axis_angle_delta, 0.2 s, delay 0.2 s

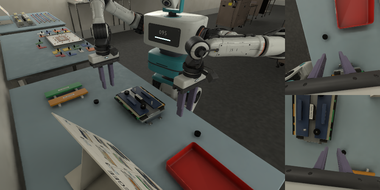R 491 -78 961, 0 1 -100, 98 -22 -1, 32. L 417 307 960, 0 0 -100, 98 -22 0, 47. Base. Camera 914 506 1404, -62 -52 -59, -65 76 0

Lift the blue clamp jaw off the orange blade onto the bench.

right position: -7.0 9.5 0.4; rotation: -0.95 -0.31 -0.05 0.2
left position: 0.0 0.1 0.0; rotation: -0.48 -0.24 0.85 0.1
base: 0.0 0.0 0.0
